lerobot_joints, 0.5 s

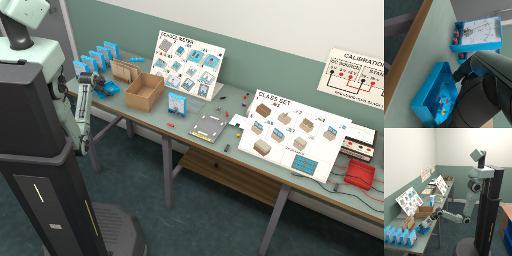R joints -3 5 119 1 -72 -55, 641 15 823, 45 -46 -77, 71 70 0, 68, tips 20 -3 149, 20 114 150, 8 52 90, -13 48 80. Torso joints 539. Base. Camera -829 -600 1947, 73 5 -68, 9 -100 2
{"j1.pos": -3.5, "j2.pos": 5.4, "j3.pos": 118.5, "j4.pos": 0.5, "j5.pos": -71.5, "j6.pos": -54.7, "grip.pos": 59, "thumb_x.pos": 19.8, "thumb_y.pos": -3.4, "thumb_z.pos": 149.3, "index_x.pos": 19.9, "index_y.pos": 114.1, "index_z.pos": 150.4, "middle_x.pos": 7.7, "middle_y.pos": 52.3, "middle_z.pos": 89.9, "ring_x.pos": -13.5, "ring_y.pos": 48.4, "ring_z.pos": 79.8, "t1.pos": 539.3, "forward.pos": 0.0, "left.pos": 0.0, "turn_left.pos": 0.0}

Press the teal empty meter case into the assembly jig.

{"j1.pos": -3.5, "j2.pos": 5.4, "j3.pos": 118.5, "j4.pos": 0.5, "j5.pos": -71.6, "j6.pos": -54.7, "grip.pos": 40, "thumb_x.pos": 20.5, "thumb_y.pos": 22.7, "thumb_z.pos": 149.6, "index_x.pos": 21.0, "index_y.pos": 86.5, "index_z.pos": 150.6, "middle_x.pos": 7.7, "middle_y.pos": 51.3, "middle_z.pos": 85.9, "ring_x.pos": -13.5, "ring_y.pos": 48.4, "ring_z.pos": 75.8, "t1.pos": 539.3, "forward.pos": 0.0, "left.pos": 0.0, "turn_left.pos": 0.0}
